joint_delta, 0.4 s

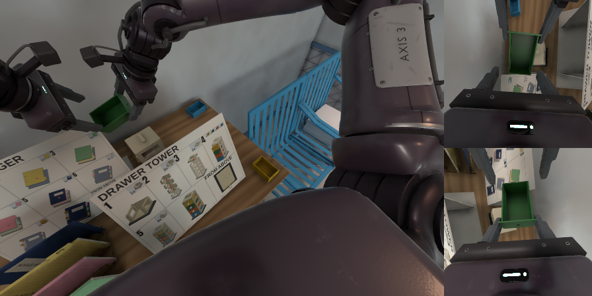R joints 125 28 -114 100 -40 20 -111, 550 34 343, 27 53 -80, 90 14 40, 67. L joints 131 48 -110 113 -61 13 -104, 532 117 367, 43 -31 -85, -90 -15 -40, 78. Torso joints 752. Base. Camera 119 -33 651, 49 -27 -83, -47 -88 0

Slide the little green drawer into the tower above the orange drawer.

R499500499499501500499490 L519509503500485520497500 B500500500
